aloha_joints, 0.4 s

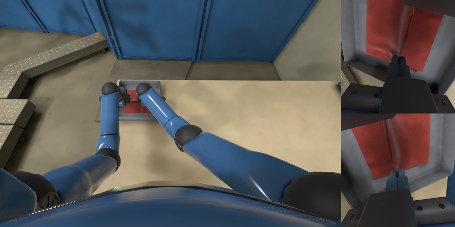R joints -36 39 47 -11 -66 -51, 624 134 862, 37 6 -93, 93 -2 37, 5. L joints 7 18 81 6 -78 -98, 626 259 863, 37 -6 -93, -93 0 -37, 4. Torso joints 726. Base. Head 0 60. Camera 97 0 1634, 50 0 -87, 0 -100 0
[0.123, 0.312, 1.419, 0.109, -1.361, -1.712, 0.05, -0.630, 0.679, 0.815, -0.186, -1.153, -0.884, 0.05, 0.726, 0.000, 0.000, 0.000, 0.000, 1.049]

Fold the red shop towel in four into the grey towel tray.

[0.125, 0.296, 1.413, 0.106, -1.363, -1.714, 0.05, -0.636, 0.668, 0.810, -0.174, -1.156, -0.879, 0.06, 0.726, 0.000, 0.000, 0.000, -0.002, 1.049]
